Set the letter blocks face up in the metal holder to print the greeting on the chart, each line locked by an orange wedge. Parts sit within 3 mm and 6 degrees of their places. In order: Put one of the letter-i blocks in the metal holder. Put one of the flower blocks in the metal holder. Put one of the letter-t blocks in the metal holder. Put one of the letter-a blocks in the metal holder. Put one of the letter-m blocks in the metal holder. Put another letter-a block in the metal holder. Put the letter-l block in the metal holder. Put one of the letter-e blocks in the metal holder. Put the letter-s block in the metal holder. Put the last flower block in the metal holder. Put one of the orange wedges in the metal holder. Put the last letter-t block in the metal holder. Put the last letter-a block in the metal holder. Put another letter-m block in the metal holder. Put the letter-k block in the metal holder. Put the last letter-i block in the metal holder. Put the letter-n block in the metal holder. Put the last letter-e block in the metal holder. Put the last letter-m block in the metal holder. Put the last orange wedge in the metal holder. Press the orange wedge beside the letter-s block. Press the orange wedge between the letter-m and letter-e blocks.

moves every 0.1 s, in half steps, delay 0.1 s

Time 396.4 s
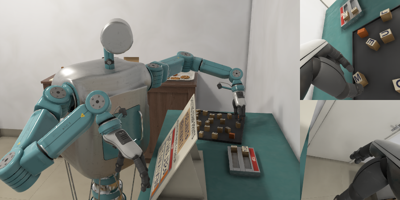C519 R489618433500600500571500429096t515488623i521606624m504606625e413608429 L613649606500600500490500599018t515476625i515430625m507456574e548583648

L501520494
L500516498t500496500i500502500
L500510500502502500500t500494500i500504500
Lt500494500i500504500
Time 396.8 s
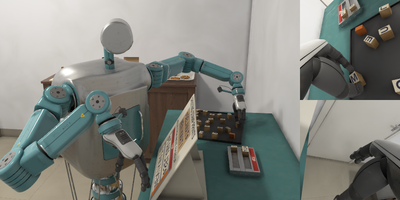C519 R489618433500600500571500429096t515488623i521606624m504606625e414608429 L613653605500600500490500599016t515474625i515431625m507456574e550584648

L500502500500500500500t500495500i500504500
Lt500495500i500505500
L500500500t500496499i500503499
Lt501490497i501509498m500500497
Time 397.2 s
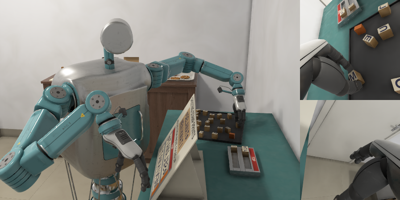C519 R489618433500600500571500429096t515488623i521606624m504606625e413608429 L613654605500600501490499599010t515470625i515434626m507456574e550584647

Lt502484494i502514495
Lm500500497
Lt501484495i502516495m500500497
Lm500500497
Lm500500497
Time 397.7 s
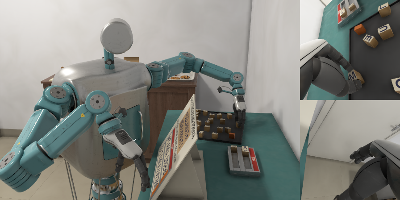C519 R489618433500600500571500429096t515488623i521606624m504606625e413608429 L613654605500600501490499599008t515468624i515435625m507456571e550584647

Lm500500497
L500498500
L500492500m500500497
L500482500
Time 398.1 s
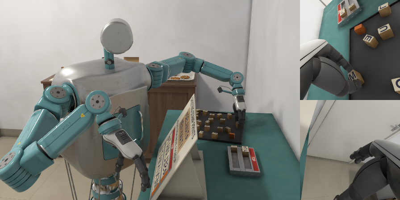C519 R489618433500600500571500429096t515488623i521606624m504606625e413608429 L613654605500600501490499599008t515468624i515435625m507456567e550584647

L500466500m500500497
L500452496
L497450484504492500500
L495456469506484501500m500499499
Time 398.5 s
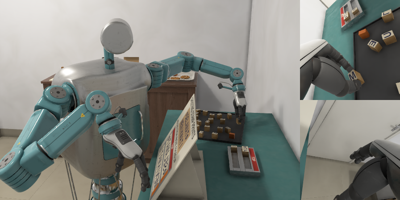C519 R489618433500600500571500429096t515488623i521606624m504606625e413608429 L613647604500600501490499600008t515468624i515435625m507456564e549583648

L492468453510480503500
L491480441512474503500
L489484421516466505500
L486482404517458508500
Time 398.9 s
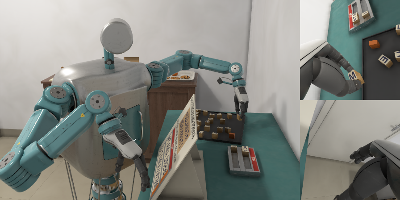C519 R489618433500600500571500429096t515488623i521606624m504606625e413608429 L612640595498600508476492597008t515468624i515435625m507455563e548580649

L484482388517450508500
L481486378513442507500
L481492374508440505500
L481500374500440500500
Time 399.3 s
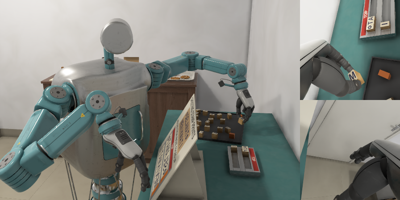C519 R489618433500600500571500429096t515488623i521606624m504606625e414608429 L608636573488598518445479581008t515468624i515435625m507455563e557582641

L479508376495440493500
L476514379491442485500
L478518388490446481500e548532416
L481520398490450479500e542528407
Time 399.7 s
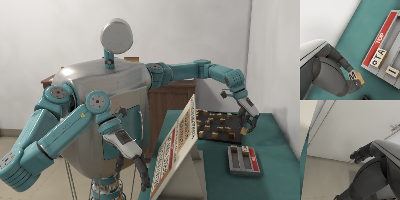C519 R489618433500600500571500429096t515488623i521606624m504606625e414608429 L603637546486599510415483550008t515468624i515435625m507455563e570589625

L485518418491460483500
L487518441493472487500
L491522463497482492500
L494524475499488494500
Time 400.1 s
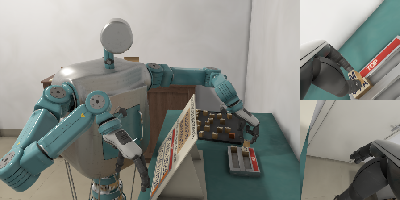C519 R489618433500600500571500429096t515488623i521606624m504606625e413608429 L600641528496600501403496524008t515468624i515435625m507455563e577595607

L497518488
L498508496500498498500
L500500502
hold
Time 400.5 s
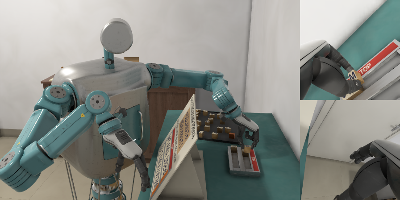C519 R489618433500600500571500429096t515488623i521606624m504606625e413608429 L599645524500600500402499518008t515468624i515435625m507455563e578598603

hold
hold
L500506502500500502500
L498514502
L498520502
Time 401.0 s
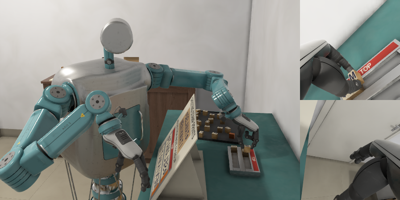C519 R489618433500600500571500429096t515488623i521606624m504606625e413608429 L599645525499600500402499518008t515468624i515435625m507455563e578598603

L498522502
L500522502
L502520502498502500500
L500518502
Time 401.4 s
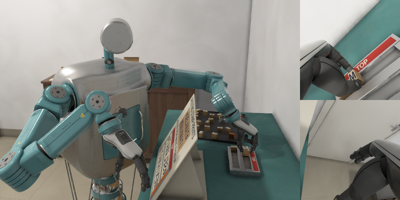C519 R489618433500600500571500429096t515488623i521606624m504606625e413608429 L599650525499600500402499518008t515468624i515435625m507455563e578599603

L500514504500500500500t500489497i502512497
Lt500496499i501504499
Lt500501500i500499500
Li500499500
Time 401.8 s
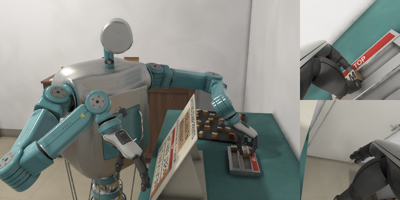C519 R489618433500600500571500429096t515488623i521606624m504606625e413608429 L599653526499600500402499519009t515469624i515434625m507455563e577600604

Lt501502500i500498500
Lt500502500i500498500
Lt500504500i500497500
Lt500504500m500500501
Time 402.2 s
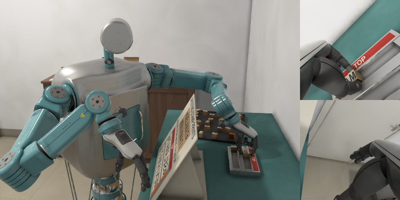C519 R489618433500600500571500429096t515488623i521606624m504606625e413608429 L599653526499600500402499519012t515471624i515432625m507455563e577600604

Lt500504500i500499500m500501505
Lm500500506
Lm499500506
Lm499500506
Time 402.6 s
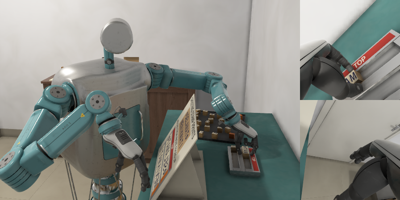C519 R489618433500600500571500429096t515488623i521606624m504606625e413608429 L599652526499600500402499519017t515475624i515430625m507456567e577600604

Lm500501504
Lm500501504
Lm500500502
L500498500
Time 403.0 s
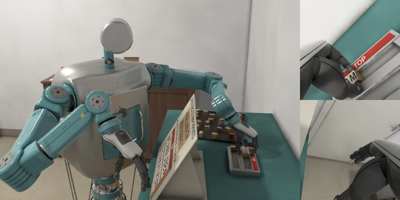C519 R489618433500600500571500429096t515488623i521606624m504606625e413608429 L599652526499600500402499519017t515475624i515430625m506457573e577600604

L500492500
L500482502
L501470510500502500500
L502466520498506502500
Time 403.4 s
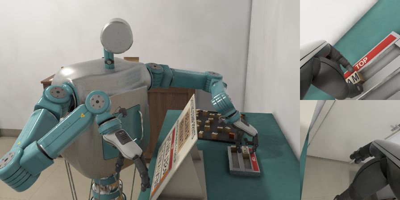C519 R489618433500600500571500429096t515488623i521606624m504606625e413608429 L599650526499600500402499519018t515476624i515430625m506456574e577600604

L503474538498512502500
L505484557498518502500
L507494575496524502500
L510498591496528502500
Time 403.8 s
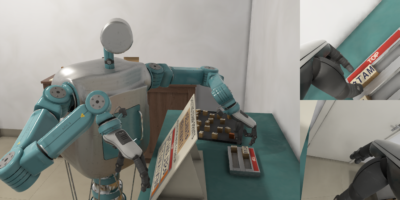C519 R489618433500600500571500429096t515488623i521606624m504606625e413608429 L600645533498600499404498527018t515476624i515430625m506456574e575595615

L510500609494532501500
L511500621494538503500
L511500625493538505500e408438592
L513500624493536505500e411448573
